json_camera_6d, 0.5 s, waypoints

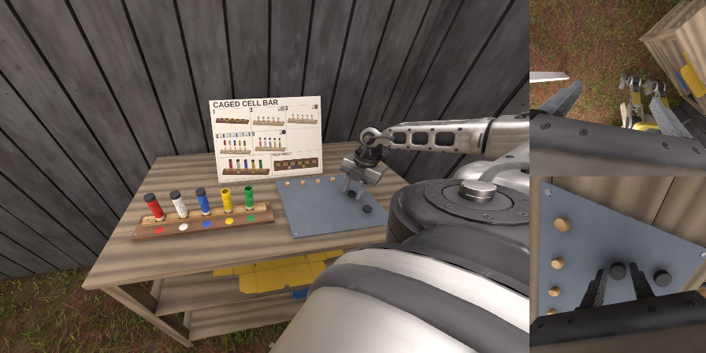R 298 52 603, 0 78 62, 67 46 -58, 38. L -446 154 -5, 0 78 62, 72 -43 54, 110. Base. Head -44 38. Camera 436, 0 -78 -62
{"right": {"position": [0.298, 0.052, 0.603], "rotation": [0.739, -0.421, 0.525, 0.674, 0.460, -0.578], "gripper": 0.038}, "left": {"position": [-0.446, 0.154, -0.005], "rotation": [-0.693, -0.447, 0.565, 0.721, -0.430, 0.544], "gripper": 0.110}, "base": [0.000, 0.000, 0.000], "head": [-0.766, 0.669]}

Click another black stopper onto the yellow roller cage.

{"right": {"position": [0.293, 0.046, 0.597], "rotation": [0.739, -0.422, 0.526, 0.674, 0.460, -0.578], "gripper": 0.000}, "left": {"position": [-0.447, 0.154, -0.005], "rotation": [-0.693, -0.447, 0.565, 0.721, -0.430, 0.544], "gripper": 0.110}, "base": [0.000, 0.000, 0.000], "head": [-0.764, 0.669]}
